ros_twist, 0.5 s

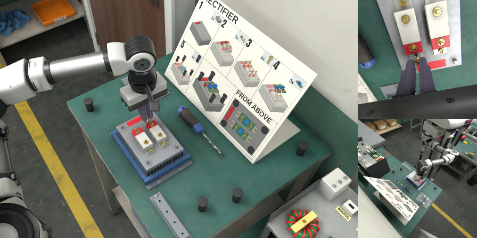R 582 321 95, -1 0 -100, -98 -20 1, 8. Base. Camera 429 -288 906, 23 55 -80, 93 -38 0

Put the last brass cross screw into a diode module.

twist: {linear: {x: 0.003, y: 0.000, z: -0.012}, angular: {x: 0.00, y: 0.00, z: 0.00}}
gripper: {position: 0.000}
cmd_vel: {linear: {x: 0.000, y: 0.000}, angular: {z: 0.000}}
